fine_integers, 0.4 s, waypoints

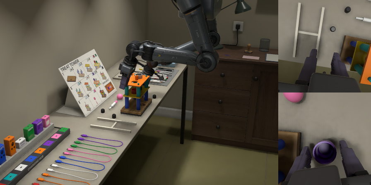R 353 -102 39, 32 9 -94, 26 -96 0, 58. L 328 251 209, 28 0 -96, 1 -100 0, 30. Base. Camera -353 2002 926, 30 -88 -37, -95 -32 0
35258,-10171,3889,-30281,-4066,-5202,5754,32820,25051,20884,-31081,-200,-4365,3023,0,0,0

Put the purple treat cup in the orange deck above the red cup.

35163,-10204,3889,-30280,-4053,-5203,4054,32808,25040,20877,-31089,-201,-4362,3023,-2,4,1
